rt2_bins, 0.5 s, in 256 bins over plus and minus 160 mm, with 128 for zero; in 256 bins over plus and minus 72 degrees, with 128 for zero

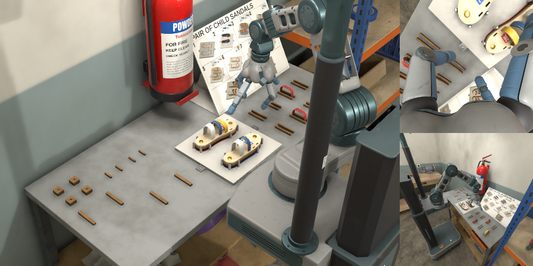R 417 -274 111, 3 5 -100, 100 0 3, 63, tips 0 -41 157, 124 0 138, 0 41 157, -124 0 138. Base. Camera -504 1022 1263, 52 -58 -63, -74 -67 0

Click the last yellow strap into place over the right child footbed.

0 97 33 130 126 129 128 154 128 128 128 128 128 128 128 128 128 128 128 128 128 128 128
